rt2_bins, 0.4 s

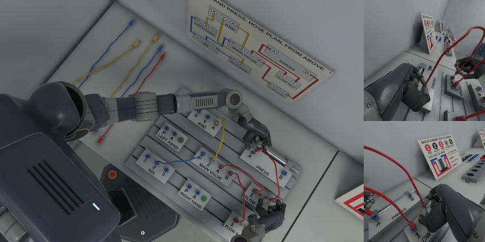R 489 -262 80, 44 57 -70, 83 -56 7, 2, tips 18 34 107, 18 57 108, 7 45 63, -10 43 56, -22 42 51. L 538 -94 83, -40 -67 -63, -86 50 1, 2, tips 17 -34 107, 18 -57 108, 7 -45 63, -10 -43 56, -22 -42 51. Base. Camera 237 -62 1237, 10 17 -98, 87 -50 0

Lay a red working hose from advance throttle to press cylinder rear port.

0 128 129 125 128 128 128 254 128 128 128 128 128 128 128 128 128 128 128 128 128 128 128 128 128 126 128 128 128 255 128 128 128 128 128 128 128 128 129 128 128 129 128 128 129 128 128 128
